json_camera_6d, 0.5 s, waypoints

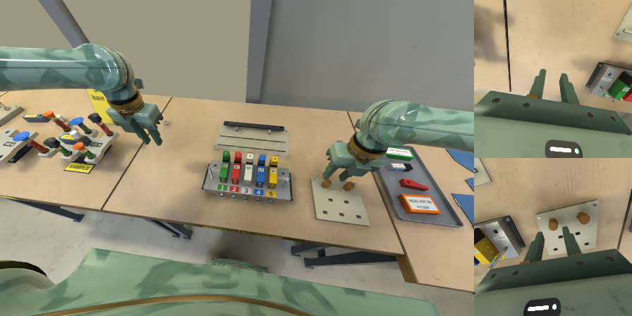R 290 53 469, 0 58 82, 99 11 -8, 37. L -258 -54 482, 0 58 82, 99 11 -8, 28. Base. Camera 496, 0 -58 -82
{"right": {"position": [0.290, 0.053, 0.469], "rotation": [0.135, -0.809, 0.572, 0.991, 0.112, -0.076], "gripper": 0.037}, "left": {"position": [-0.258, -0.054, 0.482], "rotation": [0.136, -0.810, 0.571, 0.991, 0.113, -0.075], "gripper": 0.028}, "base": [0.000, 0.000, 0.000]}

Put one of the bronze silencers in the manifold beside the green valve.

{"right": {"position": [0.291, 0.075, 0.502], "rotation": [0.135, -0.810, 0.571, 0.991, 0.109, -0.080], "gripper": 0.037}, "left": {"position": [-0.258, -0.054, 0.482], "rotation": [0.136, -0.810, 0.571, 0.991, 0.113, -0.075], "gripper": 0.028}, "base": [0.000, 0.000, 0.000]}
